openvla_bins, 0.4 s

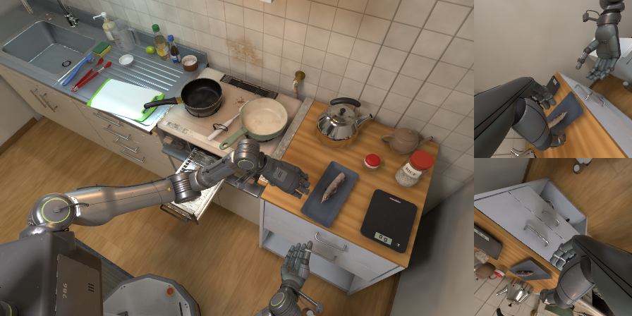R 257 324 1075, 39 -84 37, 10 44 89, 60, tips 18 17 148, 25 95 149, 5 94 149, -15 95 145, -33 98 130. L 185 106 1061, 32 24 91, -81 -42 40, 60, tips 17 -17 148, 25 -94 149, 4 -95 149, -15 -95 145, -32 -98 130. Camera 1331, -6 -52 -85

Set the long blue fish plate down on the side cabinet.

done
